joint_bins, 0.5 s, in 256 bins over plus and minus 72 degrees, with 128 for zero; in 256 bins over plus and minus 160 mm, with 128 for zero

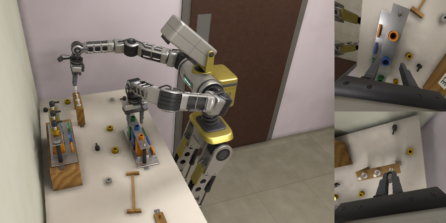R joints 102 34 -109 33 -74 81 -3, 627 -402 1046, 18 0 -98, 1 -100 0, 11. L joints 113 18 -109 104 109 -74 -7, 388 25 1018, 0 -1 -100, 100 6 0, 52. Torso joints 437. Base. Camera 706 1324 1983, -29 -78 -56, -94 33 3

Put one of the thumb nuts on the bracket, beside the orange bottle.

147 141 124 172 128 133 148 18 125 138 117 119 125 133 135 121 129 128 128 128
